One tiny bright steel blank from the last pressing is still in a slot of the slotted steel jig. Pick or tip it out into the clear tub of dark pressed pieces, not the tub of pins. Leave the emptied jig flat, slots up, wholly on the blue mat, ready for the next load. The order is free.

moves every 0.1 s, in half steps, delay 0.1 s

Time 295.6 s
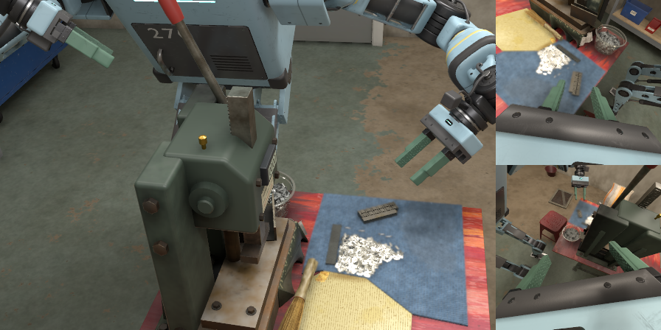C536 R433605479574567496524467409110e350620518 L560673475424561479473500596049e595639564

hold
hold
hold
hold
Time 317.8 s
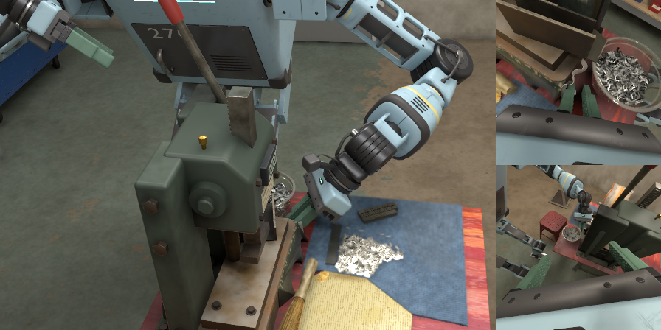C536 R433605479574567496524467409110e350620518 L504694465430571491487500599015e588651532

L500502500
L500502500
L500502500
L500504500
L500500500
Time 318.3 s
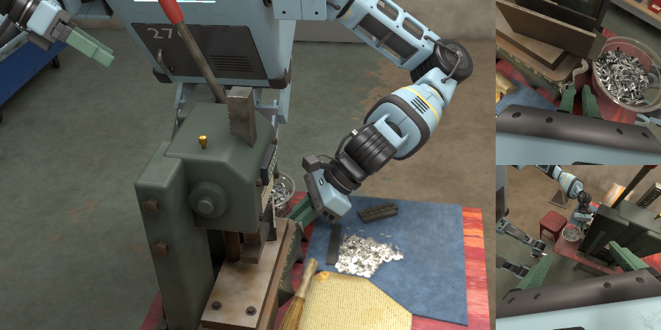C536 R433605479574567496524467409110e350620518 L504694465430571490487500599016e588651532

hold
hold
hold
hold
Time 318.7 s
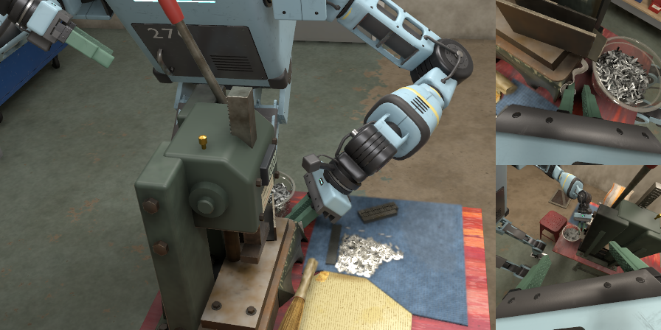C536 R433605479574567496524467409110e350620518 L504694465430571491487500599015e588651532

hold
hold
hold
hold
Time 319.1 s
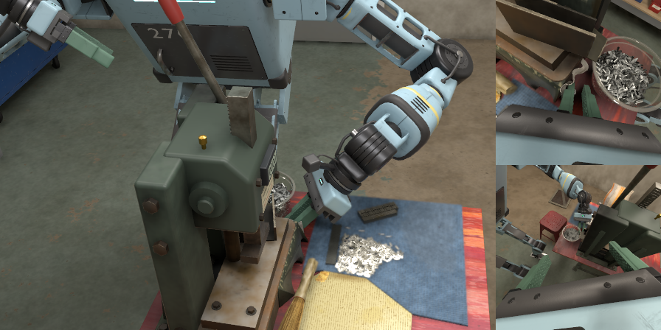C536 R433605479574567496524467409110e350620518 L504694465430571491487500599015e588651532

hold
hold
hold
hold
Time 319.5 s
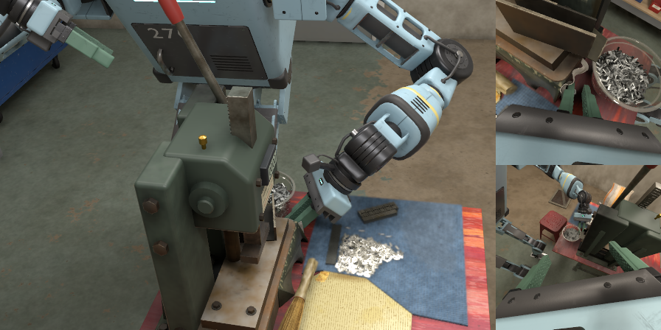C536 R433605479574567496524467409110e350620518 L504694465430571491487500599015e588651532

hold
hold
hold
hold
hold
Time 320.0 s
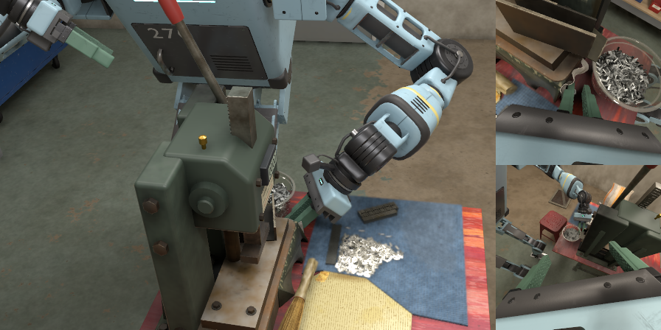C536 R433605479574567496524467409110e350620518 L504694465430571490487500599015e588651532

hold
hold
hold
hold
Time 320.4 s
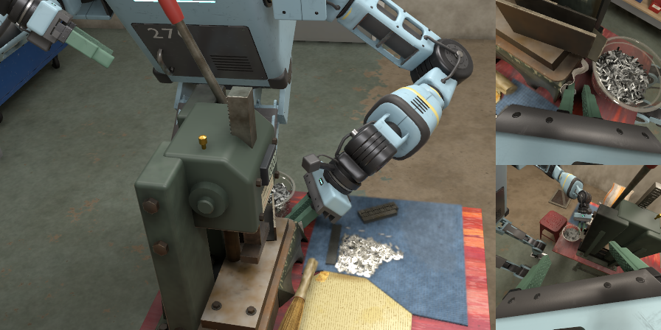C536 R433605479574567496524467409110e350620518 L504694465430571490487500599015e588651532

hold
hold
hold
hold
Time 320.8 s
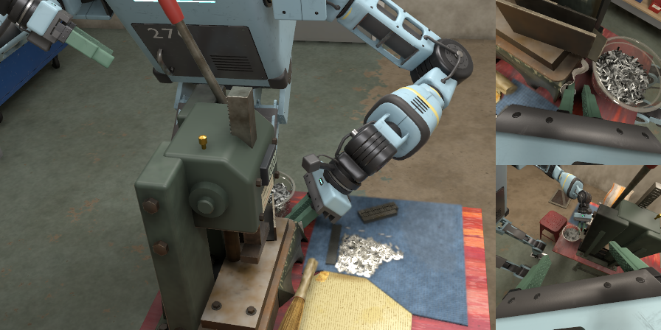C536 R433605479574567496524467409110e350620518 L504694465430571490487500599015e588651532

hold
hold
hold
hold
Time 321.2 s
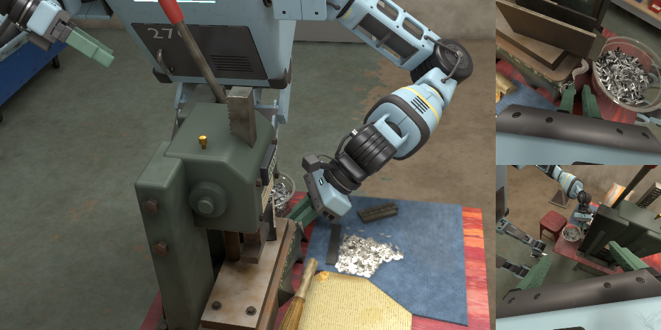C536 R433605479574567496524467409110e350620518 L504694465430571491487500599015e588651532

hold
hold
hold
hold
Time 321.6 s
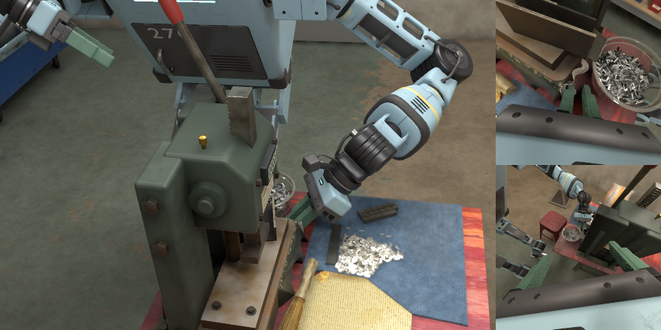C536 R433605479574567496524467409110e350620518 L504694465430571491487500599015e588651532

hold
hold
hold
hold
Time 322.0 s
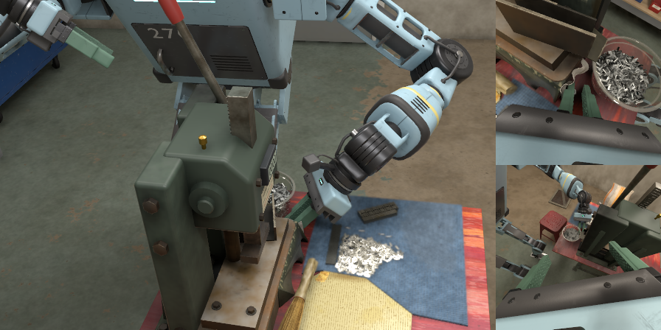C536 R433605479574567496524467409110e350620518 L504694465430571490487500599015e588651532

hold
hold
hold
hold
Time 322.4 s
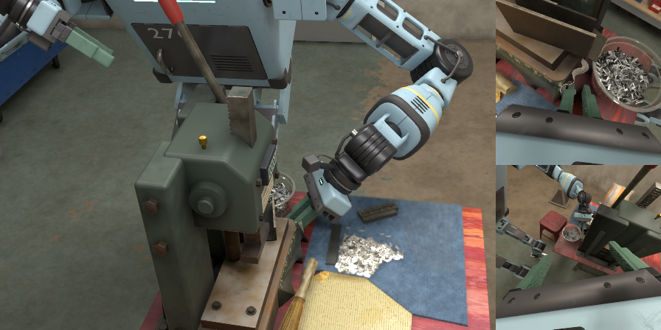C536 R433605479574567496524467409110e350620518 L504694465430571491487500599015e588651532

hold
hold
hold
hold
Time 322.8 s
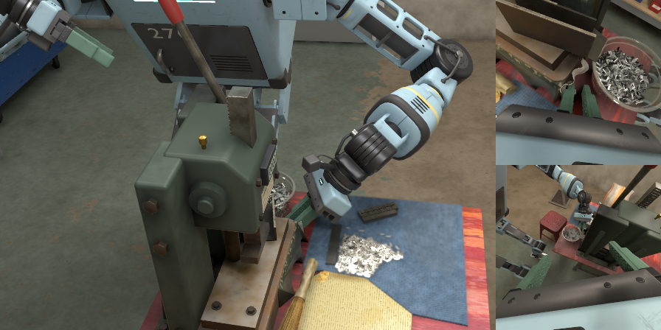C536 R433605479574567496524467409110e350620518 L504694465430571491487500599015e588651532

hold
hold
hold
L500500500500500500484
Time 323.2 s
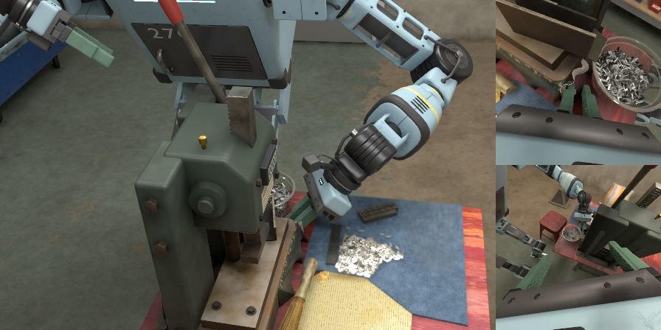C536 R433605479574567496524467409110e350620518 L504694465430571490487500599015e588651532

hold
hold
hold
hold
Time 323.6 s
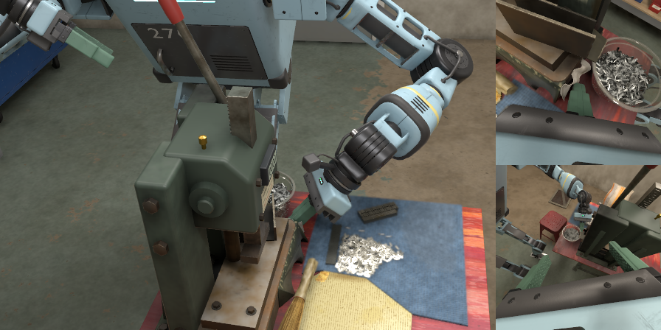C536 R433605479574567496524467409110e350620518 L504694465430571490487500599000e588651532

hold
hold
hold
hold
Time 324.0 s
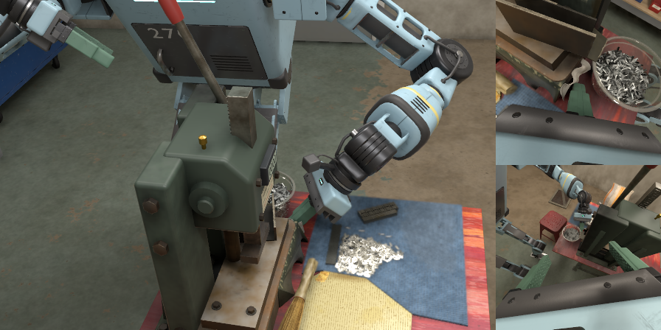C536 R433605479574567496524467409110e350620518 L504694465430571491487500599000e588651532

hold
hold
hold
hold
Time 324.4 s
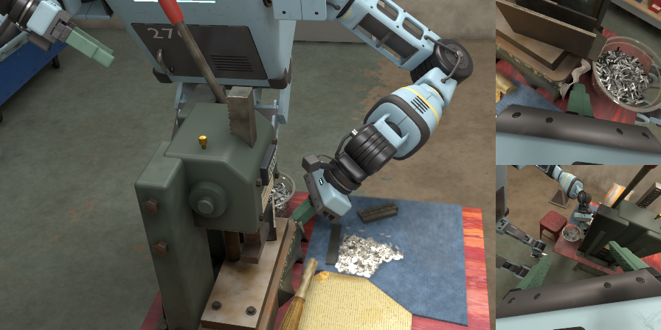C536 R433605479574567496524467409110e350620518 L504694465430571491487500599000e588651532

hold
hold
L503498500
L506492500
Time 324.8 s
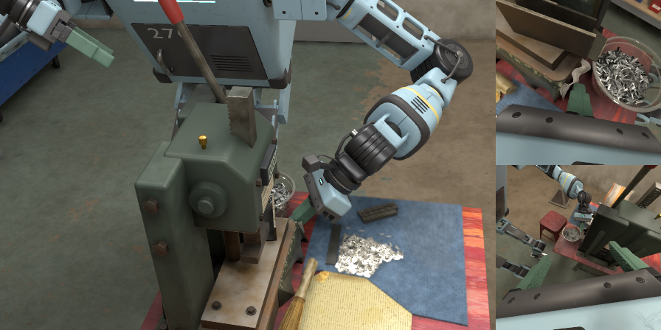C536 R433605479574567496524467409110e350620518 L504694465430571490487500599000e588651532

L513486502
L521480505501498501500
L528476506
L532476508
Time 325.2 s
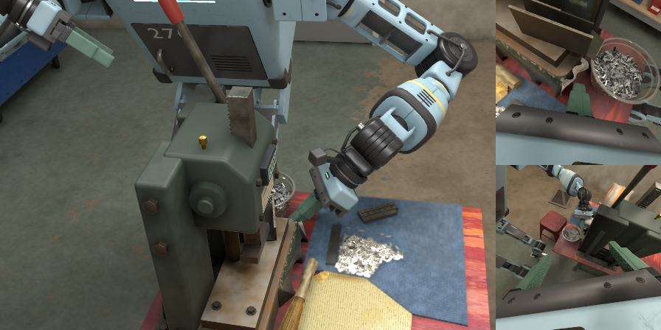C536 R433605479574567496524467409110e350620518 L508690466430570490486500599000e592646533

L527480508
L518488505
L507494502
hold
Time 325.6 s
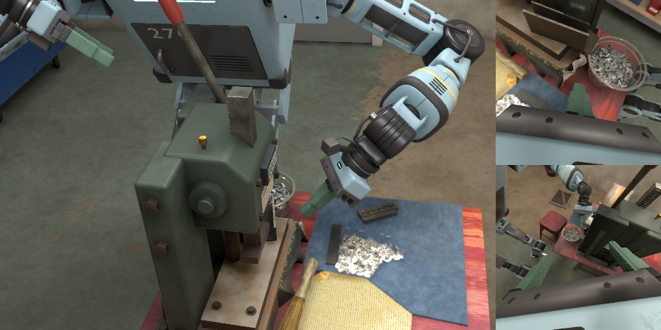C536 R433605479574567496524467409110e350620518 L512687467430570490486500599000e594642535

L500500500
hold
hold
hold
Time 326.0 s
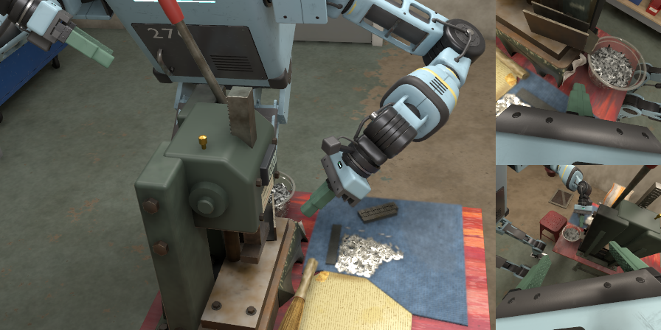C536 R433605479574567496524467409110e350620518 L512687467430570490486500599000e594642535

hold
hold
hold
hold
hold
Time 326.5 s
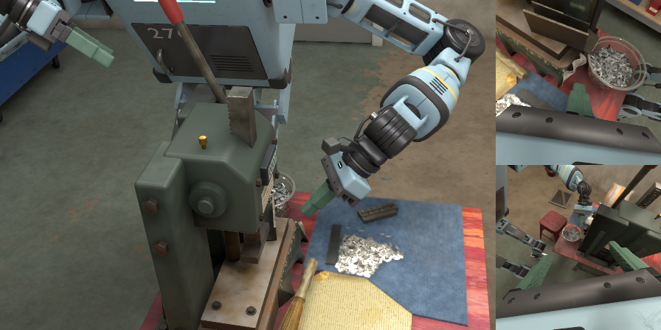C536 R433605479574567496524467409110e350620518 L512687467430570490486500599000e594642535

hold
hold
hold
hold
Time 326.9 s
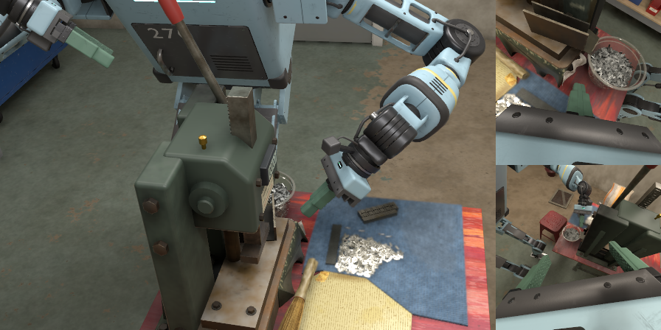C536 R433605479574567496524467409110e350620518 L512687467430570490486500599000e594642535

hold
hold
hold
hold
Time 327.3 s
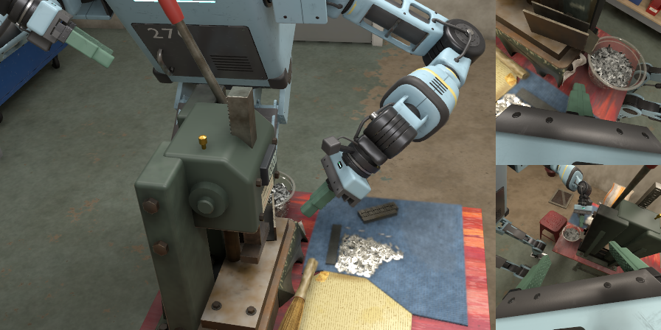C536 R433605479574567496524467409110e350620518 L512687467430570490486500599000e594642535

hold
hold
hold
hold
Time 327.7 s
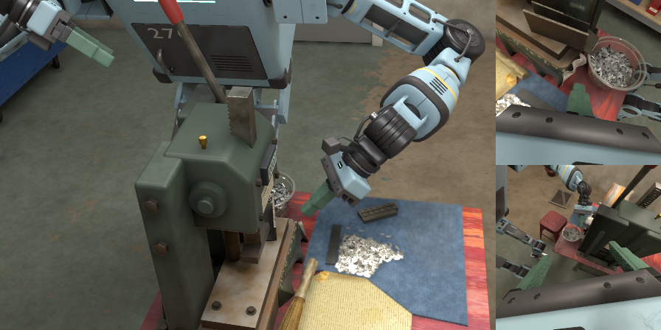C536 R433605479574567496524467409110e350620518 L512687467430570490486500599000e594642535

L501490501500502500500
L501476504500504500500
L497460511500508500500
L490450518500510500500
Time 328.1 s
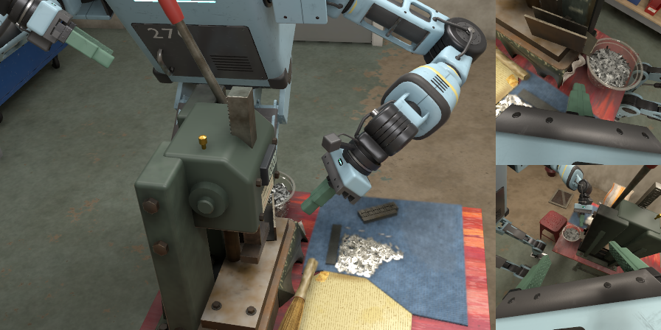C536 R433605479574567496524467409110e350620518 L512684467429570492488500599000e596640535

L478452526500508500500
L464464535
L453482537500502500500
L450498534
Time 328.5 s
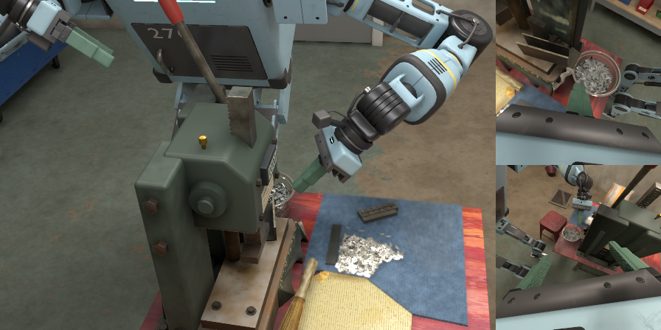C536 R433605479574567496524467409110e350620518 L506675474429571495493500600000e597637533

L453512529
L460520525
L469526516
L476526512
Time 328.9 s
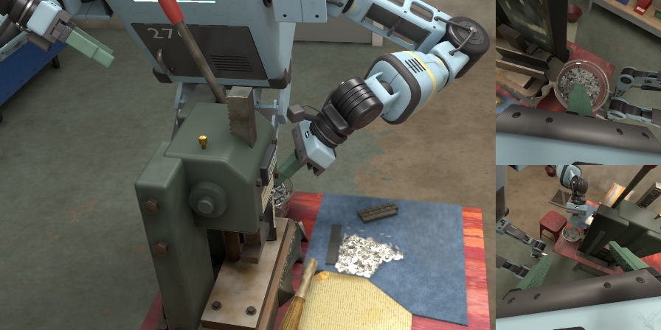C536 R433605479574567496524467409110e350620518 L497678479429571495493500600000e594642532

L483520508
L489512505
hold
L500502500
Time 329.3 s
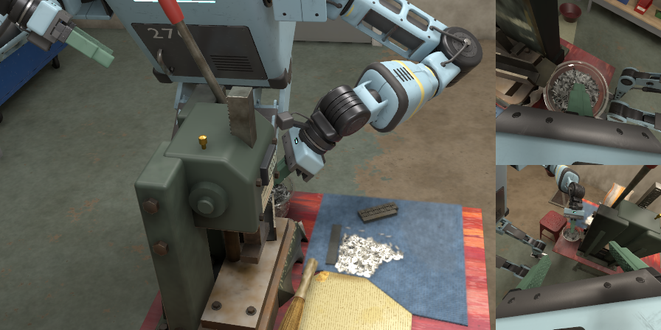C536 R433605479574567496524467409110e350620518 L493682481429571495493500600000e592645532

hold
hold
hold
hold
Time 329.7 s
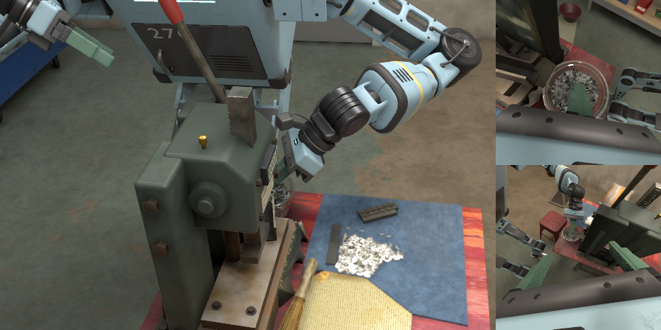C536 R433605479574567496524467409110e350620518 L493682481429571495493500600000e592645532

hold
hold
L500500500500500500516
hold
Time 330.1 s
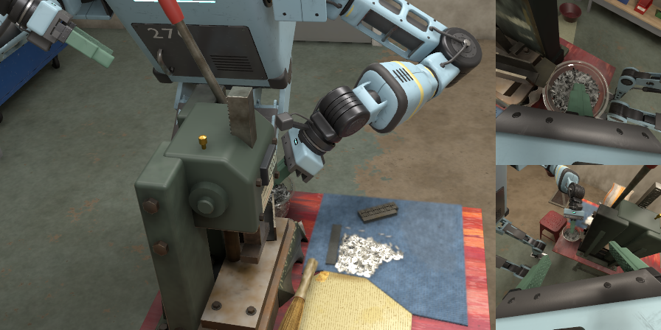C536 R433605479574567496524467409110e350620518 L493682481429571495493500600000e592645532

hold
hold
hold
hold
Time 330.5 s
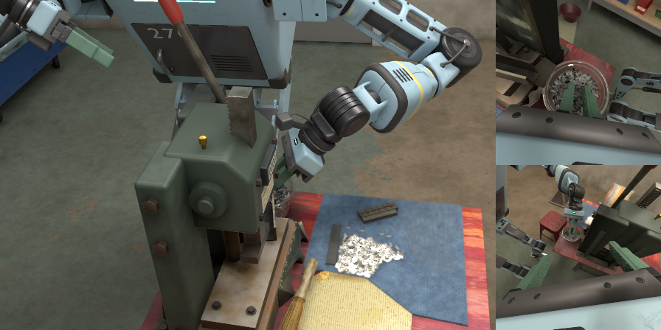C536 R433605479574567496524467409110e350620518 L493682481429571495493500600016e592645532

hold
hold
hold
hold
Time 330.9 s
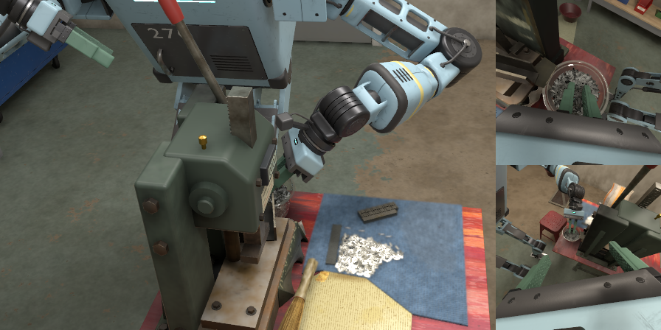C536 R433605479574567496524467409110e350620518 L493682481429571495493500600016e592645532

hold
hold
hold
L506492500
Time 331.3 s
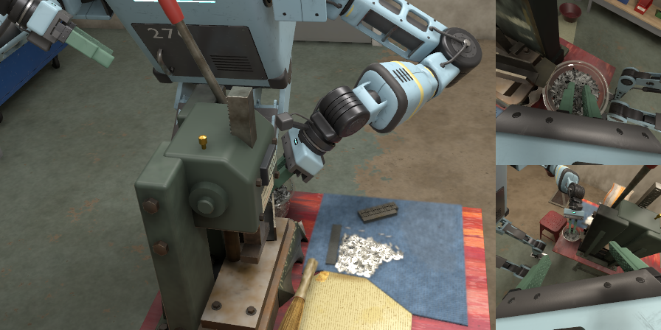C536 R433605479574567496524467409110e350620518 L493682481429571495493500600016e592645532

L511484500500500500505
L527472502
L541462502500498503525e531454523
L551462504500494506500e529460547
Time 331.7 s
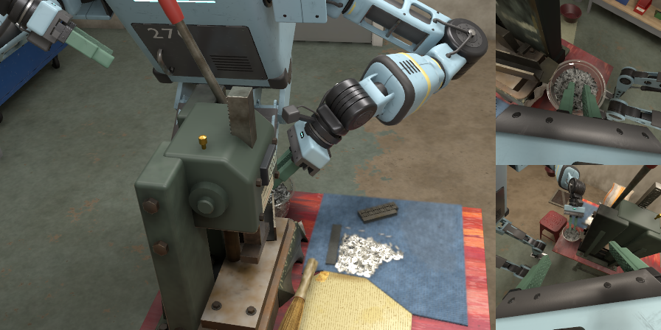C536 R433605479574567496524467409110e350620518 L499676481429570495492500600016e596638534

L556468504498492507500e518482568
L565472504498492510540e504504585
L572474503500490511535e492520593
L569478503498490510528
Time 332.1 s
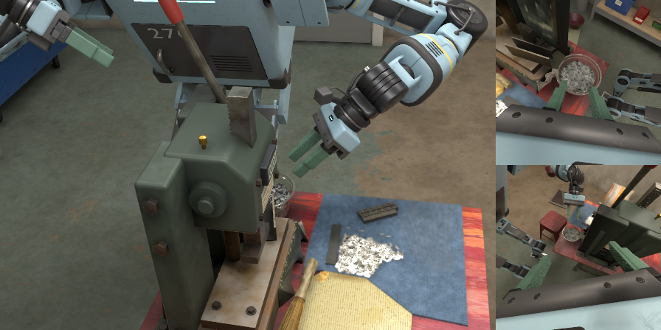C536 R433605479574567496524467409110e350620518 L512669482424565489486500599056e598638552

L551486504498494507500
L527492502500496506500
L510498499
hold
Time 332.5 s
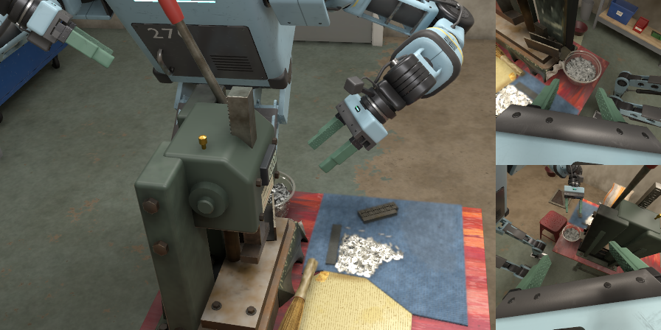C536 R433605479574567496524467409110e350620518 L520667483422561486483500598069e596640560

L500500500
hold
hold
hold
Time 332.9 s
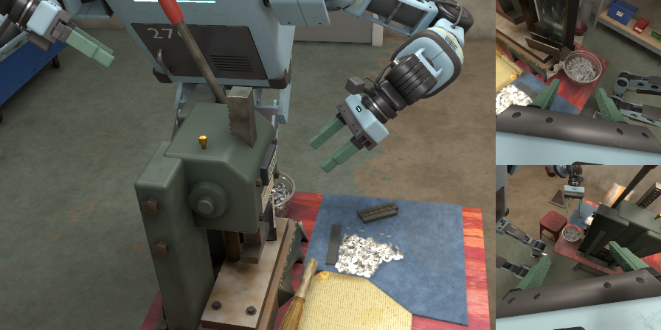C536 R433605479574567496524467409110e350620518 L520667483422561486483500598069e596640560

hold
hold
hold
hold
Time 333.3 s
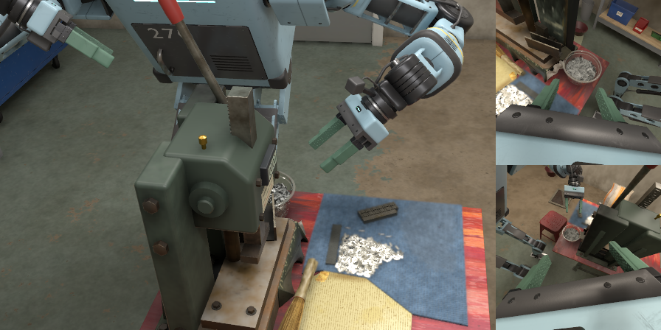C536 R433605479574567496524467409110e350620518 L520667483422561486483500598069e596640560

hold
hold
hold
hold
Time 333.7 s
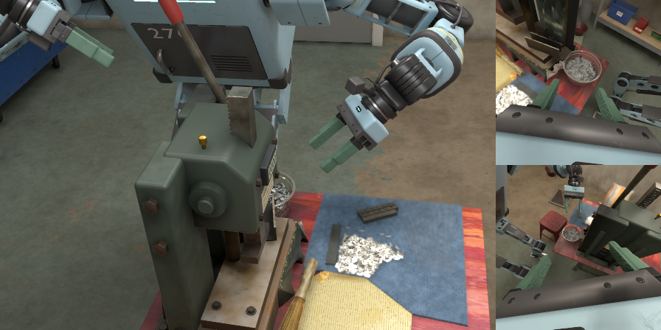C536 R433605479574567496524467409110e350620518 L520667483422561486483500598069e596640560

hold
hold
hold
hold
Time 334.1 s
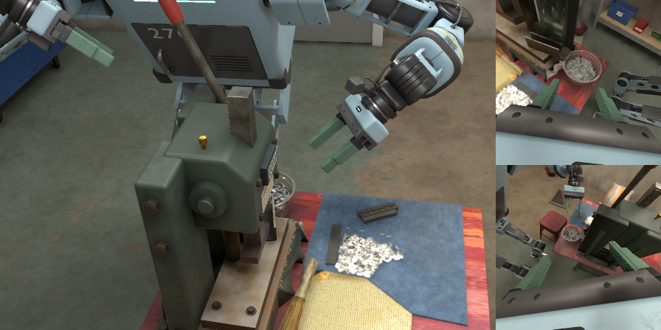C536 R433605479574567496524467409110e350620518 L520667483422561486483500598069e596640560

hold
hold
hold
hold
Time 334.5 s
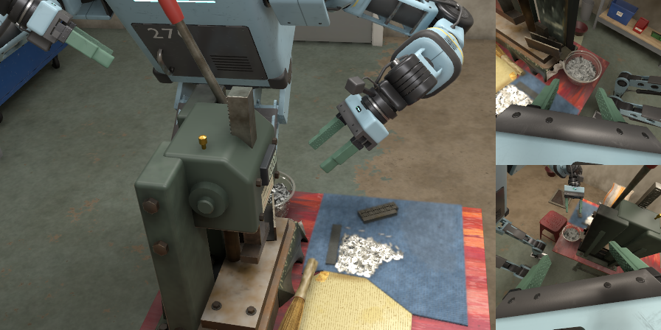C536 R433605479574567496524467409110e350620518 L520667483422561486483500598069e596640560

hold
hold
hold
hold
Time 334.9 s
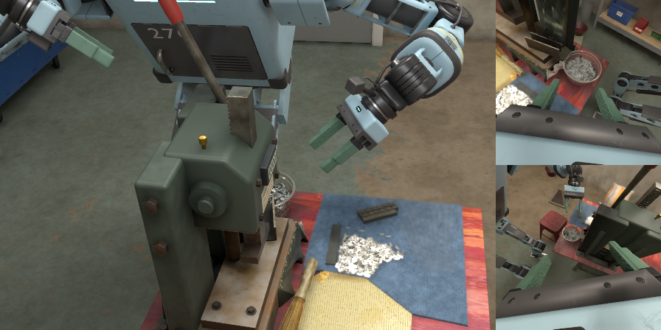C536 R433605479574567496524467409110e350620518 L520667483422561486483500598069e596640560

hold
hold
hold
hold
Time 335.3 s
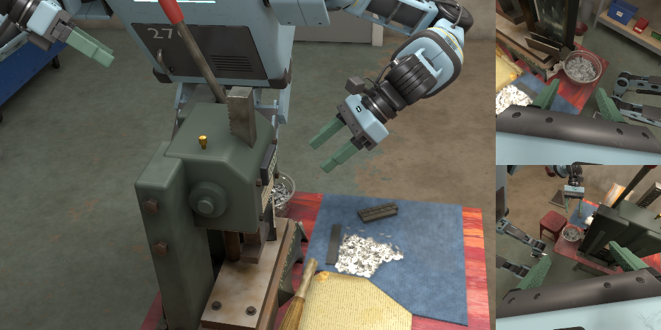C536 R433605479574567496524467409110e350620518 L520667483422561486483500598069e596640560

hold
hold
hold
hold
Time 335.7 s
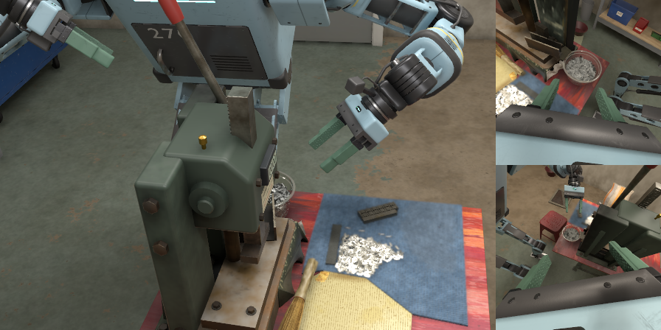C536 R433605479574567496524467409110e350620518 L520667483422561486483500598069e596640560

hold
hold
hold
hold
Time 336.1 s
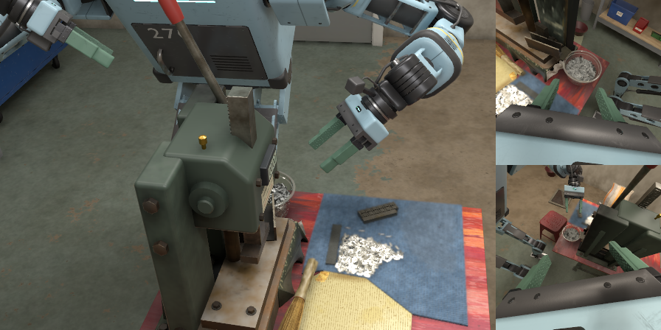C536 R433605479574567496524467409110e350620518 L520667483422561486483500598069e596640560

hold
hold
hold
hold
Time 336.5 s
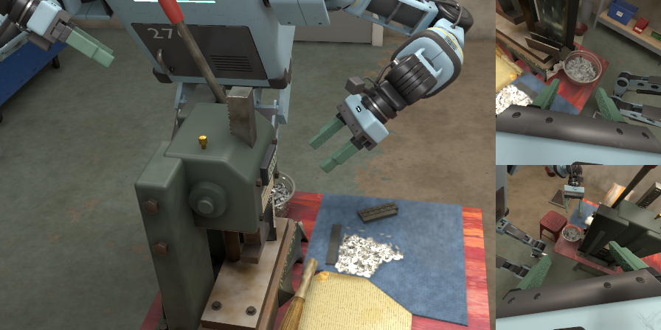C536 R433605479574567496524467409110e350620518 L520667483422561486483500598069e596640560

hold
hold
hold
hold
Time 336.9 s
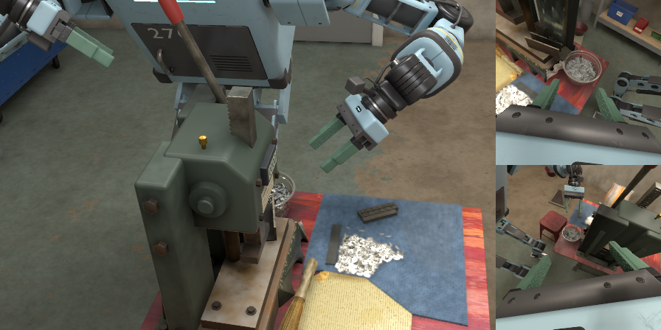C536 R433605479574567496524467409110e350620518 L520667483422561486483500598069e596640560

hold
hold
hold
hold
hold
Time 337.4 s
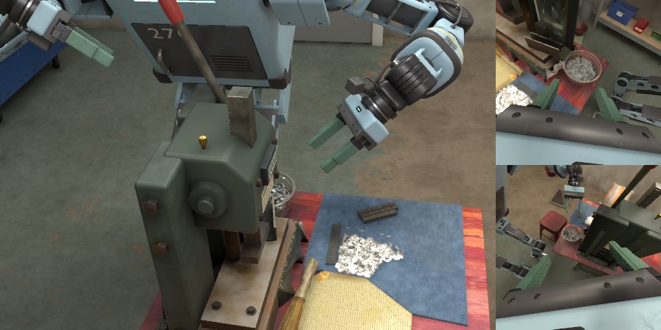C536 R433605479574567496524467409110e350620518 L520667483422561486483500598069e596640560

hold
hold
hold
hold
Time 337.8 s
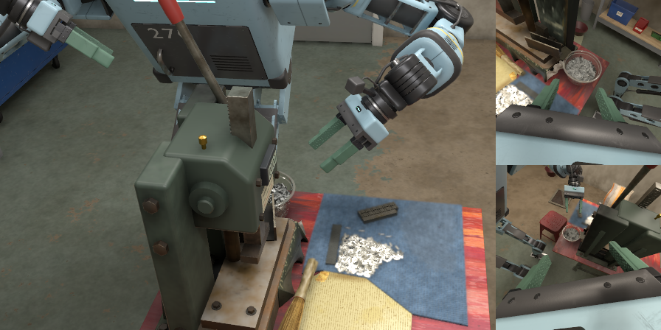C536 R433605479574567496524467409110e350620518 L520667483422561486483500598069e596640560

hold
hold
hold
hold
